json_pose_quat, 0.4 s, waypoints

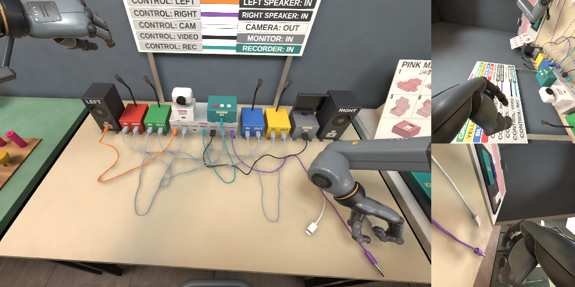R 246 -391 80, -69 -13 -71, -4 -98 21, 11, tips 17 27 107, 26 65 108, 6 44 75, -13 40 67. L 591 264 406, 75 -5 -66, -19 94 -28, 11, tips 16 -27 124, 25 -65 125, 6 -44 75, -13 -40 66. Base. Head 0 50. Camera 127 0 601, 64 0 -77, 0 -100 0
{"right": {"position": [0.246, -0.391, 0.080], "rotation": [0.092, 0.923, -0.061, -0.368], "gripper": 0.011, "thumb": [0.017, 0.027, 0.107], "index": [0.026, 0.065, 0.108], "middle": [0.006, 0.044, 0.075], "ring": [-0.013, 0.040, 0.067]}, "left": {"position": [0.591, 0.264, 0.406], "rotation": [0.400, -0.145, 0.900, -0.090], "gripper": 0.011, "thumb": [0.016, -0.027, 0.124], "index": [0.025, -0.065, 0.125], "middle": [0.006, -0.044, 0.075], "ring": [-0.013, -0.040, 0.066]}, "base": [0.000, 0.000, 0.000], "head": [-0.001, 0.874]}

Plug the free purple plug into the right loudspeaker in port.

{"right": {"position": [0.227, -0.413, 0.021], "rotation": [0.122, 0.920, 0.018, -0.371], "thumb": [0.017, 0.026, 0.107], "middle": [0.006, 0.043, 0.075]}, "left": {"gripper": 0.010, "thumb": [0.017, -0.027, 0.124], "middle": [0.006, -0.043, 0.074]}}
